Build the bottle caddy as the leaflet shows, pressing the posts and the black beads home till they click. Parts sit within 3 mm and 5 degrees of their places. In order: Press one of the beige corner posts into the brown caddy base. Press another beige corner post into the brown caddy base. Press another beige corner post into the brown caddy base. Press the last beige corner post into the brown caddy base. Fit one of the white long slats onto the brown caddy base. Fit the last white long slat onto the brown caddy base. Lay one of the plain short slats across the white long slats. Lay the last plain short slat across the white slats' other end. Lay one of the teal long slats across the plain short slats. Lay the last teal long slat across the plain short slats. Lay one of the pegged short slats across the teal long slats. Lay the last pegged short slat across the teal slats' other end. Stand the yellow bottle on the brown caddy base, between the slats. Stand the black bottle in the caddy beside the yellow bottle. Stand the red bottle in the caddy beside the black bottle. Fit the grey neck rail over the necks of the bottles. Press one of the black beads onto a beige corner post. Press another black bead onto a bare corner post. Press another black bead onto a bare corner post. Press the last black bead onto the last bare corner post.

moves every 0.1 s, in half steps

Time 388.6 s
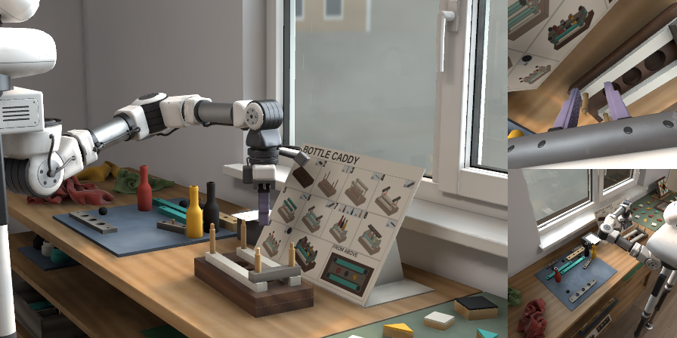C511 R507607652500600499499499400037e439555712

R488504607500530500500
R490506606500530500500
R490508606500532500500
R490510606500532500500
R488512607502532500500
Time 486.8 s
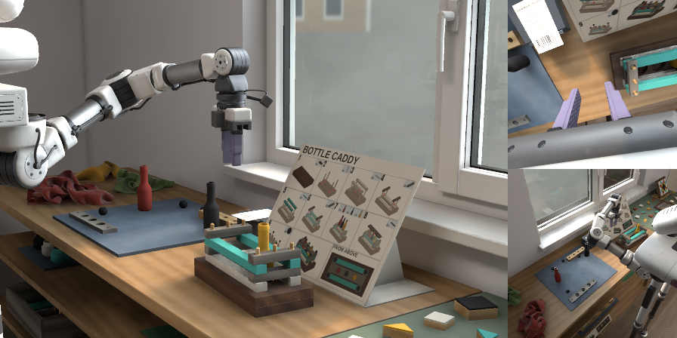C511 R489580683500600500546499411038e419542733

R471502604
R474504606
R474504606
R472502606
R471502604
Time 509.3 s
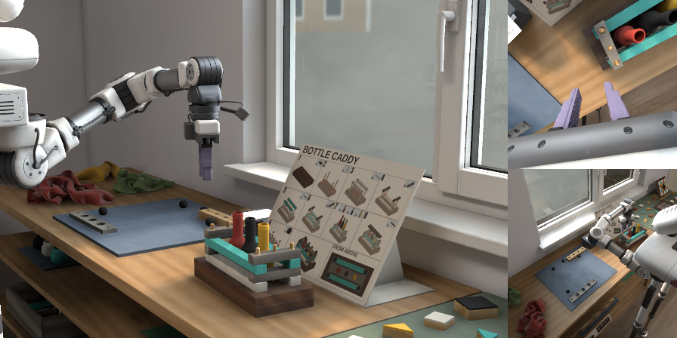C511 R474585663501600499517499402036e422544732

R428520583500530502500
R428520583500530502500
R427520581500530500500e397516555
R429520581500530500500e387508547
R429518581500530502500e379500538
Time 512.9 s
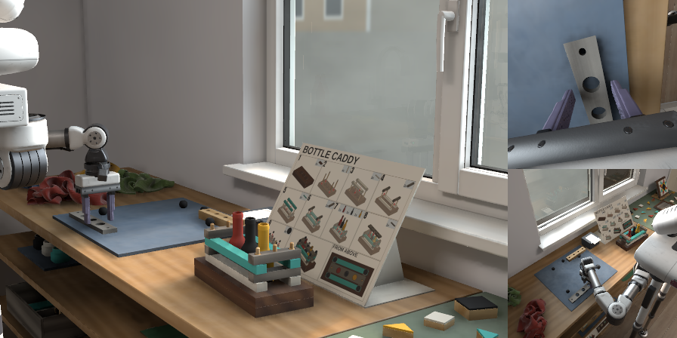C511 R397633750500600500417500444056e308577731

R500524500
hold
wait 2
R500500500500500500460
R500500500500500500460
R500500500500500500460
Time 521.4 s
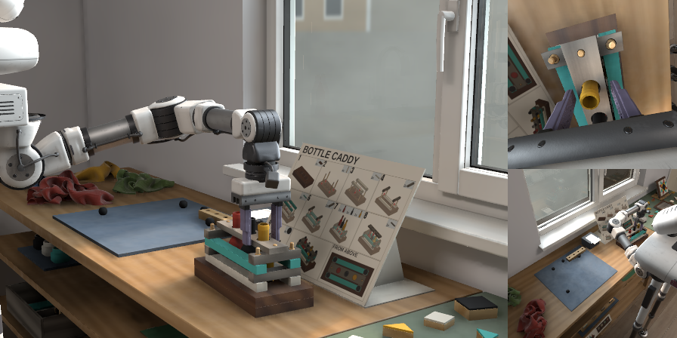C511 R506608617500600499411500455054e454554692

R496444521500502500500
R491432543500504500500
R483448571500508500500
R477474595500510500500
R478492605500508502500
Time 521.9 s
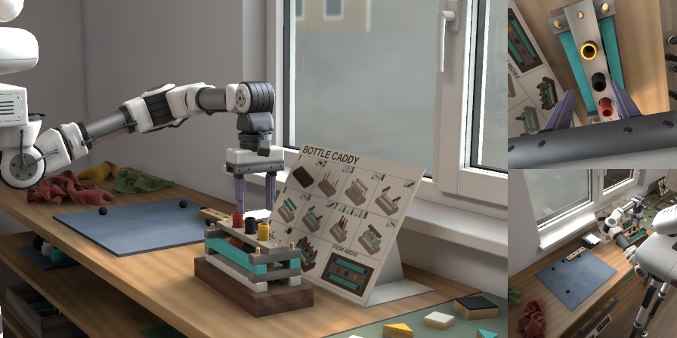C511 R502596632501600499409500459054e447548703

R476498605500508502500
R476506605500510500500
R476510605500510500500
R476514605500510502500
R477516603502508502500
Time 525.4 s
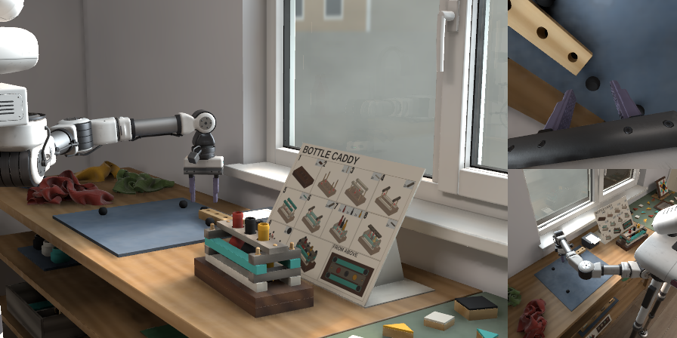C511 R466628787500600500400500506053e382574755

R498534500
R500530502
R500518500
R500506500
hold
hold
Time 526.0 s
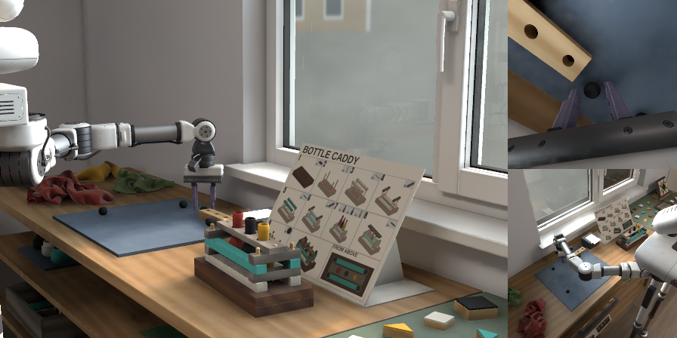C511 R466633787500600500400500506038e382577755

R500500500500500500462
hold
hold
hold
hold
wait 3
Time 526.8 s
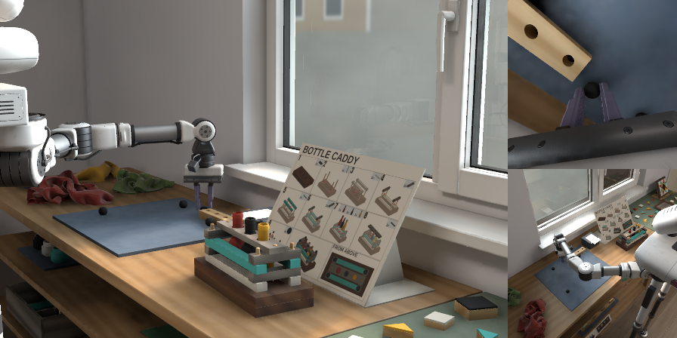C511 R466633787500600500400500506024e382577755

R500482500
R501462496
R507438476500504500500
R516428452500508500500
R522440424500514500500
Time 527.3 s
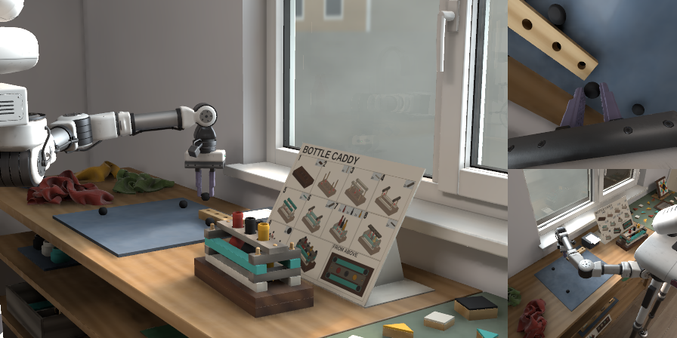C511 R468622782500600500400500509024e382571755

R528458404500516500500
R531470395500518502500
R532474393498518500500
R532476393498518500500
R532478393498518500500e535494492
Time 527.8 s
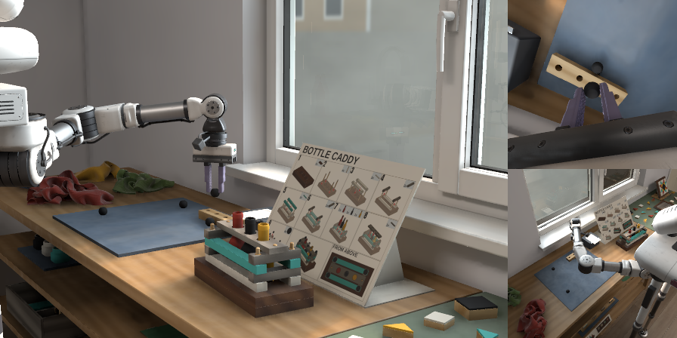C511 R477612752500600500403500526024e386566754

R532480391500518500500e543498491
R532484391500518500500e546496488
R534484392500518500500e550486483
R534486392498518500500e557486480
R532486391498518500500e560488477
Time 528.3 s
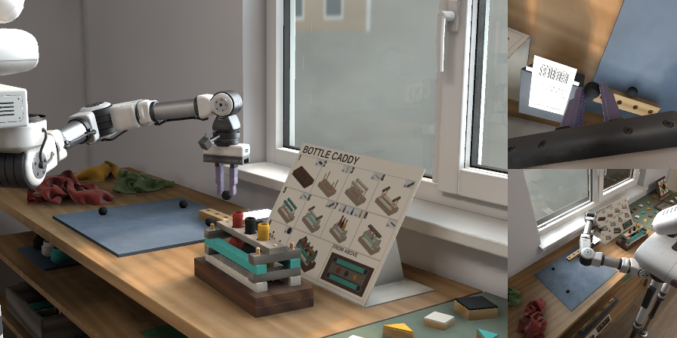C511 R486608723500600500409500542024e399563750

R532486391500518500500e560490475
R532486391500518500500
R534486392498518500500
R534486392498518498500
R532486393500518498500
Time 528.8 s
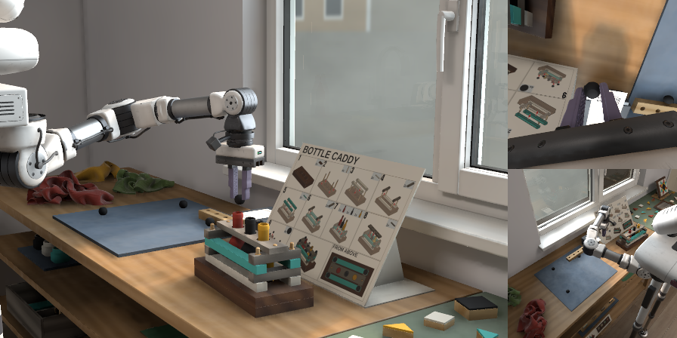C511 R495604694500600500417500556024e417560741

R532484391500518500500
R532486391500518500500
R532486393500518500500
R532486393500518500500
R534486392500518498500
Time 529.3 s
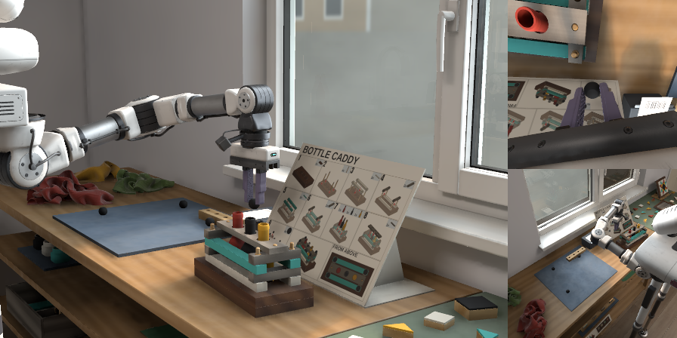C511 R503600665499600500428499569024e435557725

R534486390500518498500
R534486392500518500500
R532486393500518500500
R532486391500518498500
R534486390500518498500
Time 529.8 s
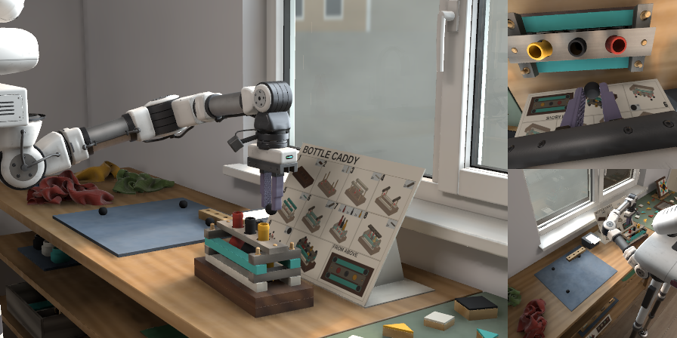C511 R512596636500600501441499581024e450555702

R534486390498518498500
R532488393498518498500
R530496401500518498500
R527508414500514498500
R517524445500508500500
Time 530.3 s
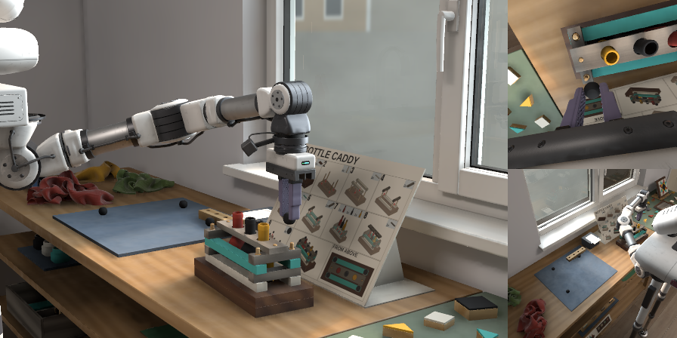C511 R520596610500600500453500588024e457555674

R508532478500504500500
R503522497
hold
hold
hold
R500512500
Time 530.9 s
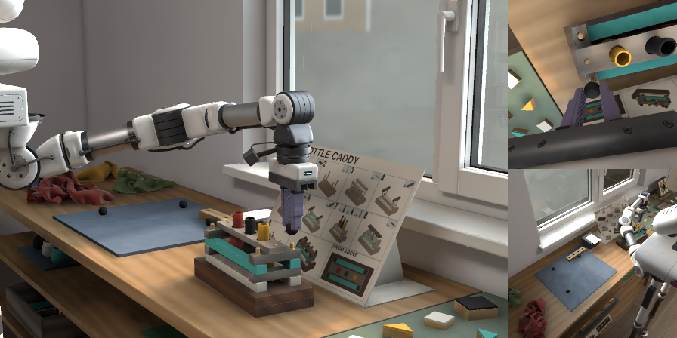C511 R521600609500600500454500589024e458557672

R500522500
R500524500
R500518500
R500518500
R500518500
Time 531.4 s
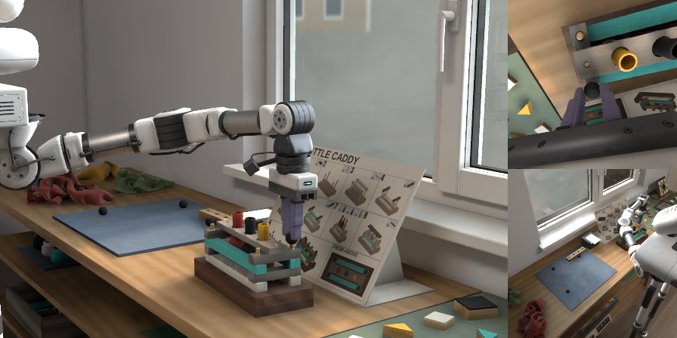C511 R521605609500600500454500589024e459560673

R500512500
hold
hold
R500506500
R500514500
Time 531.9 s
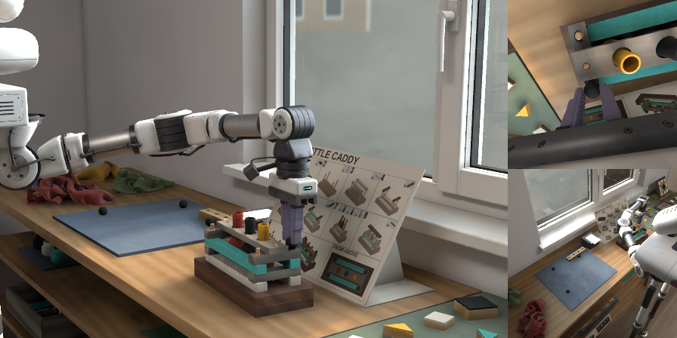C511 R521607609500600500454500589024e459560673

R500518500
R500524500
hold
hold
R500514500
R500506500
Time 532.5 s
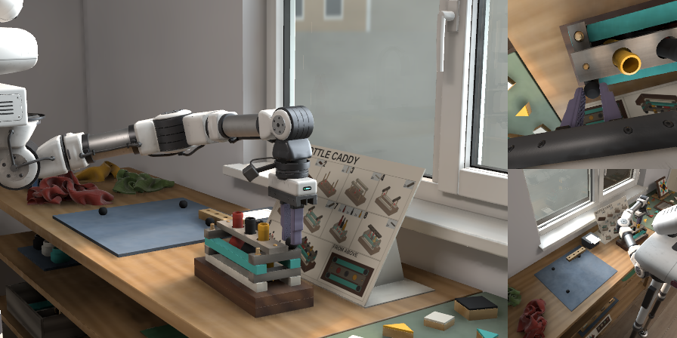C511 R521607609500600500454500589023e459561674

R500500500
R500496500
hold
hold
R500498500500500500514
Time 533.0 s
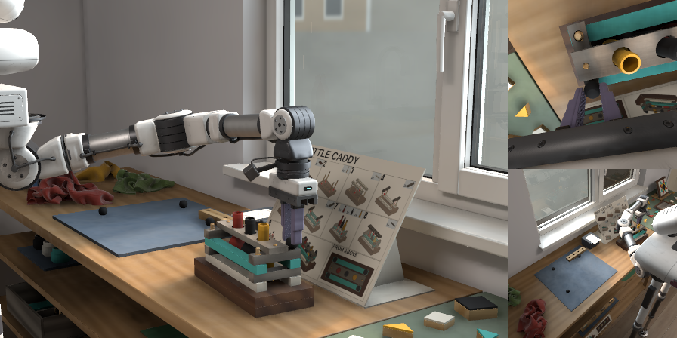C511 R521607609500600500454500589023e459561673

R500500500
hold
hold
hold
hold
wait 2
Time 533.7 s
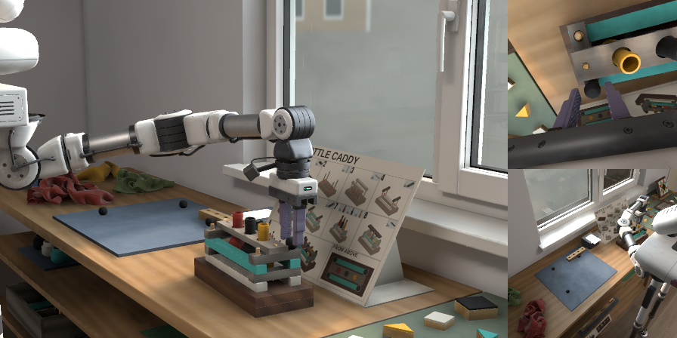C511 R521607609500600500454500589037e459560673

R500484500
R498466502
R492442520500496498500
R485434544500492500500
R475454573500488500500
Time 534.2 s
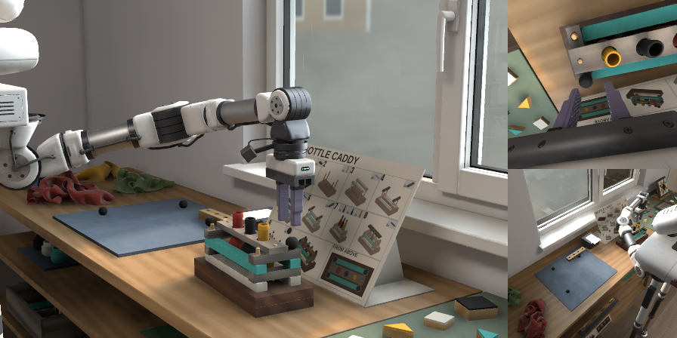C511 R519596613500600500452500588037e457555677

R467486593500484500500
R463508604500482502500
R463512604500482502500
R463514604500482502500
R463514604500480502500
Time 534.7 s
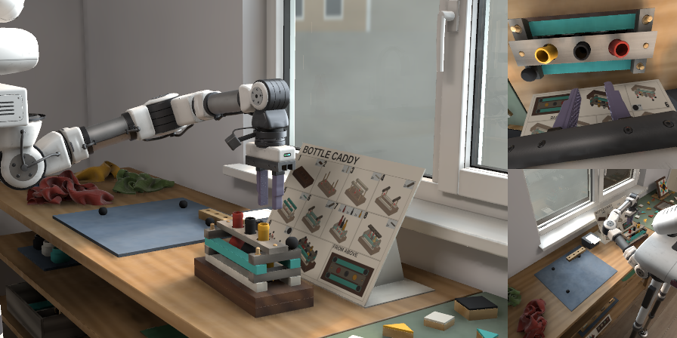C511 R510596640500600500439500579037e449554704

R463512604500480500500
R463512604500482500500
R463512604500482502500e444514580
R463512604500482502500
R463512604500482502500
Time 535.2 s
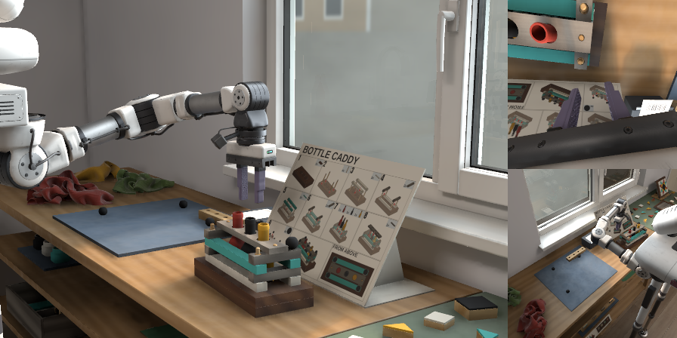C511 R500599667501600500426500567037e433557727

R463512604500482502500
R463512604500482502500
R463512604500482500500
R463512602500482500500
R465512602500482500500
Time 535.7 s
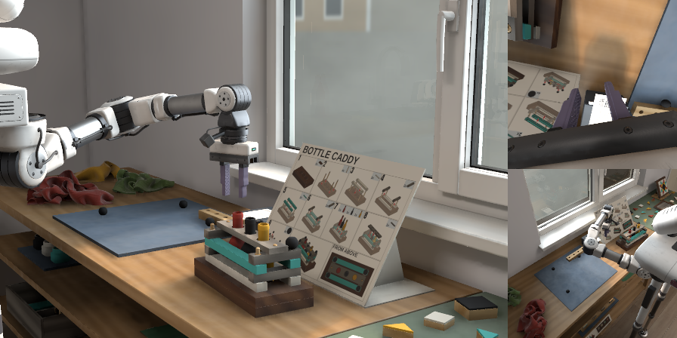C511 R490602695501600500416501554037e414559743

R465512604500482502500
R463510604500482502500
R463510604500482500500
R463512602500482500500
R465512602500482500500
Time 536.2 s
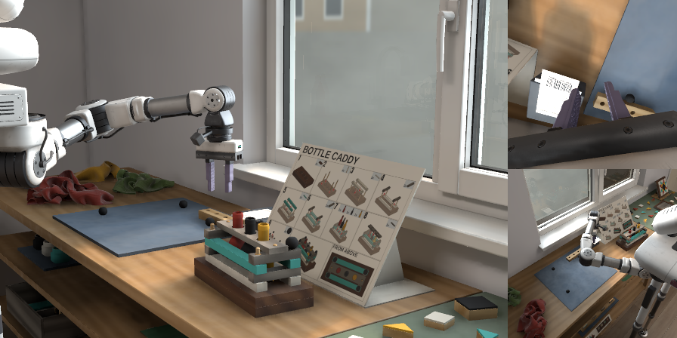C511 R480605723500600499408501539037e395562751

R465512604502482500500
R463512604502482502500
R463512604500482502500
R465512604500482500500
R465512604502482500500
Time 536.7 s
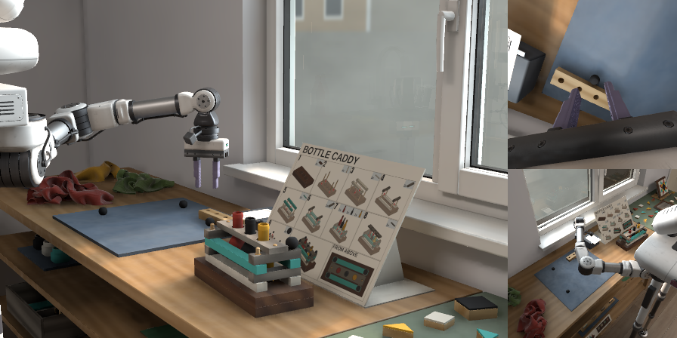C511 R471608748500600499403500525037e381565754

R463512602502482500500
R463512602500482500500
R463514604500482500500
R465516602500482500500
R465516602502480500500
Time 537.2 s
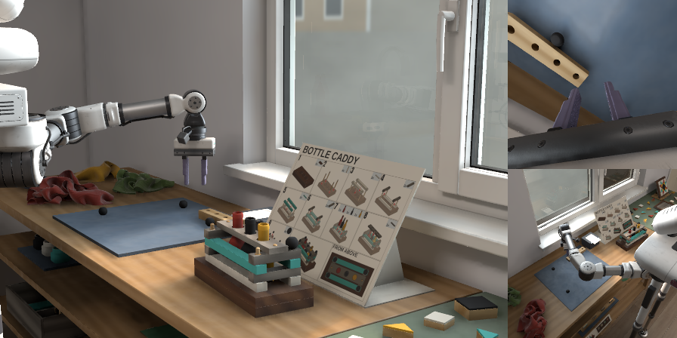C511 R461612776500600499400500508037e373567755

R465518602502480500500
R465520602502482500500
R466524599500484500500
R473534582500486500500
R480546558502490502500
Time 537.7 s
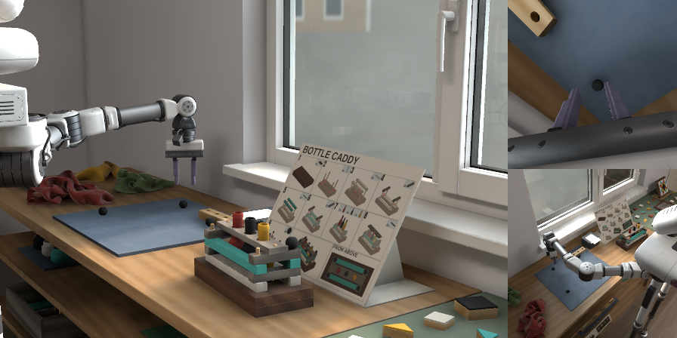C511 R450619804500600499401500490037e375569755

R490546531502494502500
R499538513502498500500
R501522504
R500508500
hold
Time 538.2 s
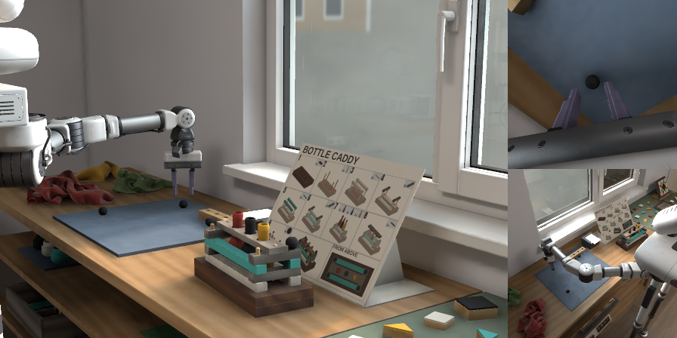C511 R449627808500600500401500487037e376573756

hold
R500512500
R500524498
R500532498
R500530500
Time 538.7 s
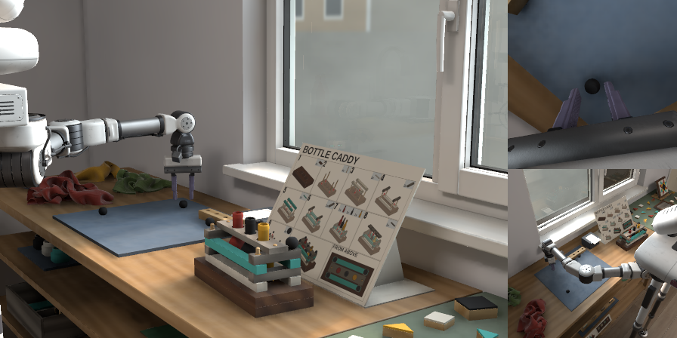C511 R449630808500600500401500488037e375575756

R500518500
hold
hold
R500500500500500500463
hold
hold
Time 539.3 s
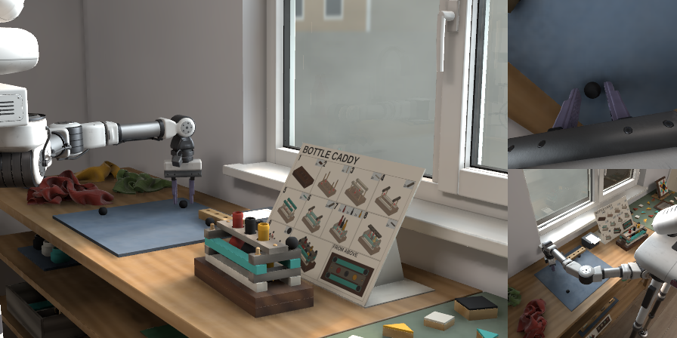C511 R449633808500600500401500487037e375576756

hold
hold
hold
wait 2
R500484500e500502500
R501464496e500490500
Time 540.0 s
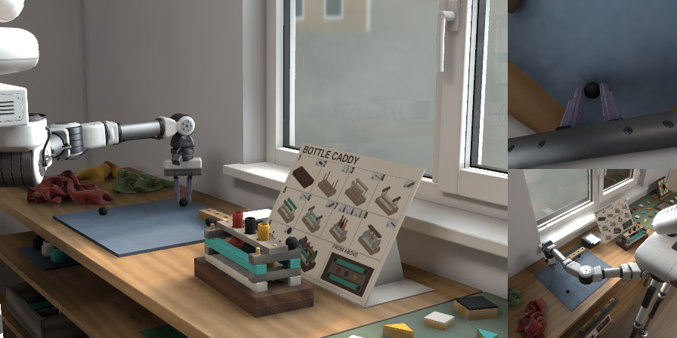C511 R449631808500600500401500487023e375577756

R506442478500504500500
R511428455500508500500
R517438429500512500500
R523458407498516500500
R527472398498518500500
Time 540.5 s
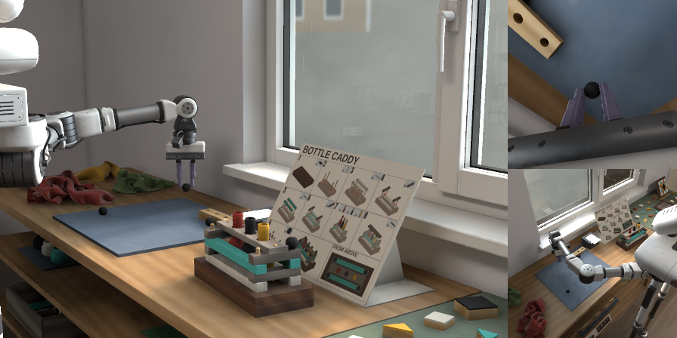C511 R453617791500600501400500498023e371570756

R527474396498518500500
R526476394498518500500
R528478394498518500500
R528480394498518500500
R528480392498518500500
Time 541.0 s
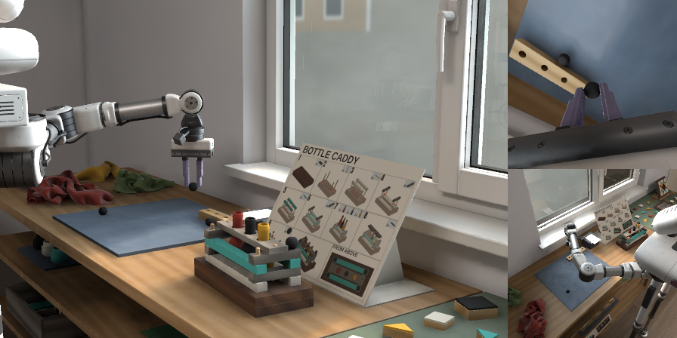C511 R461610763500600500401500514023e371566755

R528482392500518500500
R528482394500518500500
R528484394498518500500
R526484394498518500500e542494495
R526484394498518500500e549488491
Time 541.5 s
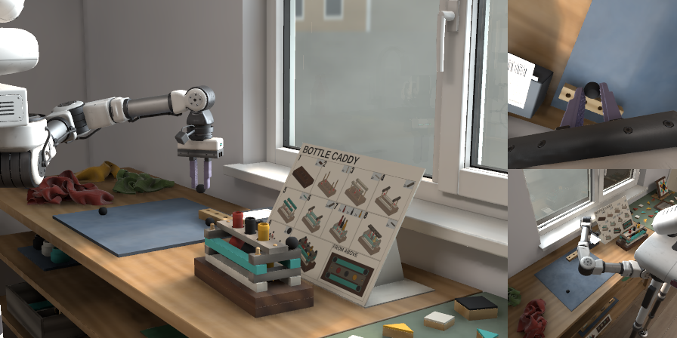C511 R468606734500600500405500530023e380563754

R529484396500518500500e548462486
R528484394500518500500e555454480
R528482394500518500500
R526484394498518500500
R526484394498518500500
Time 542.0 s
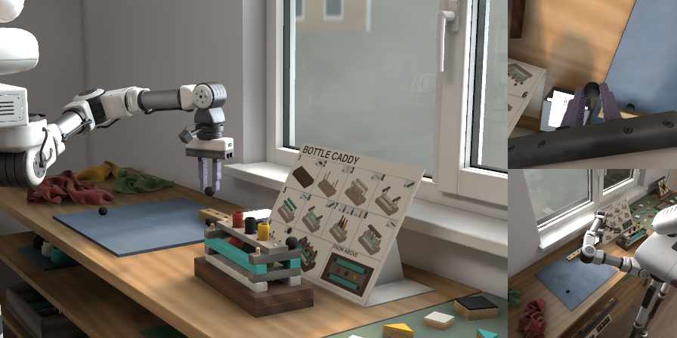C511 R475602709500600500410499544023e396555749

R529482396500518498500
R528482394500518498500
R528484394498518500500
R529484396498518500500
R527484396500518500500
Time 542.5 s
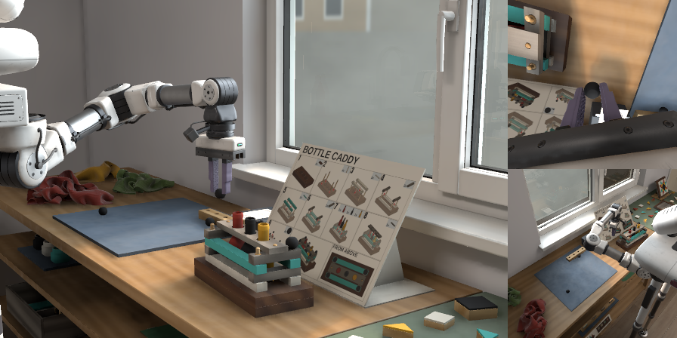C511 R484597678500600500420500560023e416551739

R526484394500518500500
R528484394500518500500
R528484394500518498500
R528488394500518498500
R526490394500518498500
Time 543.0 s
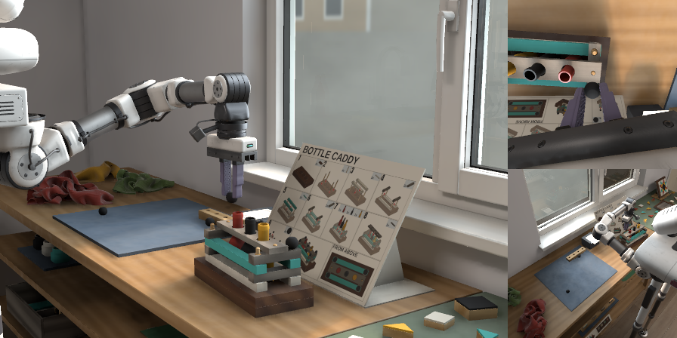C511 R491593649500600500431500573023e435548721

R528494394500518500500
R528498394498518500500
R528500394498518498500
R528500394500518498500
R528500392500516498500
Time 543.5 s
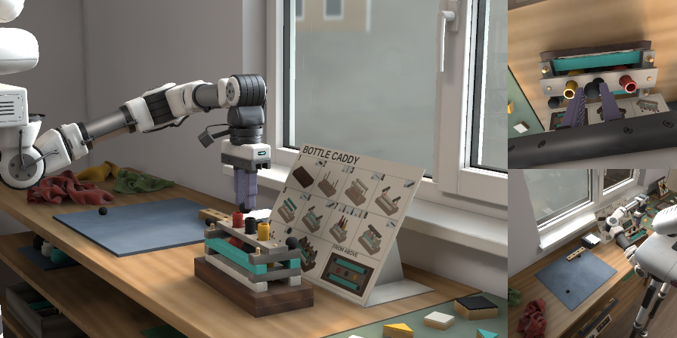C511 R499592620500600500444499583023e449548698

R526504394500516498500
R524514405500516498500
R522524422500514500500
R514534452498508500500
R506534480
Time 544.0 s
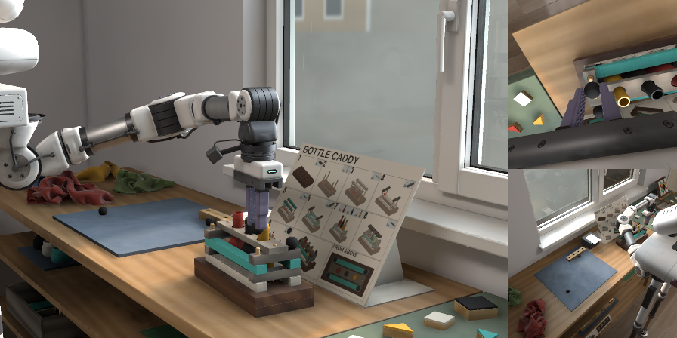C511 R504597601499600500454499589023e456551676

R501522496
hold
hold
hold
R502510500
R502520500
